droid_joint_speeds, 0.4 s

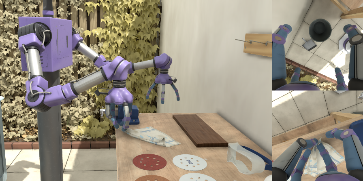R joints 18 34 102 106 -159 41, 535 -440 926, 2 -1 -100, 81 58 1, 1, tips 0 -11 180, 47 0 179, 1 9 178, -47 0 179. L joints 49 0 55 47 -131 137, 736 258 892, 0 0 -100, 0 -100 0, 195, tips 0 110 179, 110 0 179, 0 -110 179, -110 0 179. Camera 717 -1598 1354, -9 97 -22, 99 10 3

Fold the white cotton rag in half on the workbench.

[-0.04, -0.01, -0.04, -0.14, 0.15, -0.15, 1.00, 0.000, 0.000, 0.000, 0.000, 0.000, 0.000, 0.000, 0.000, 0.000, 0.000, 0.000, 0.000, 0.00, 0.00, 0.00, 0.00, 0.00, 0.00, 0.00, 0.000, 0.000, 0.000, 0.000, 0.000, 0.000, 0.000, 0.000, 0.000, 0.000, 0.000, 0.000]
